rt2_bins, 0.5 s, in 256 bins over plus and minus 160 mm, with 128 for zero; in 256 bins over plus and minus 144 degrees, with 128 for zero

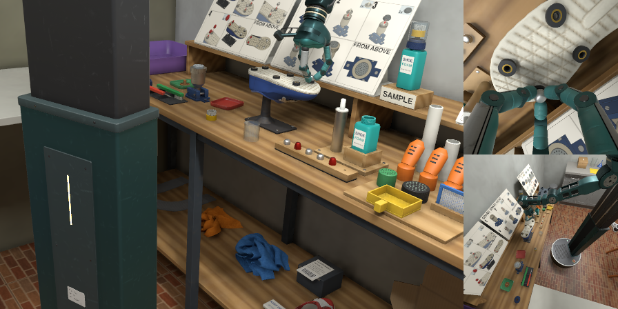R 596 -142 179, 20 -2 -98, 98 -6 20, 13, tips 0 -15 152, 12 7 152, -13 7 152. Base. Camera -748 -641 504, 81 45 -38, 50 -86 6

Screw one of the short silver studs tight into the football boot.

0 128 128 128 128 129 74 254 128 128 128 128 128 128 128 128 128 128 128 128
